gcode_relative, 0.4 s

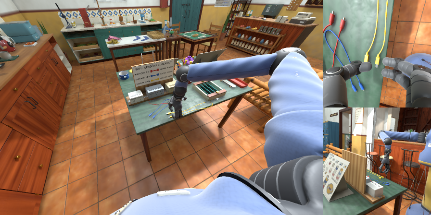R 660 -248 57, 16 4 -99, -96 -21 -17, 23, tips 0 -24 158, 15 22 160, -15 22 160. Base. Camera 134 -26 705, 67 -17 -72, -24 -97 0

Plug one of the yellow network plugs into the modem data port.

G91 G1 X0.2 Y-0.2 Z-8.9 A-0.3 B0.0 C0.2 S23.4
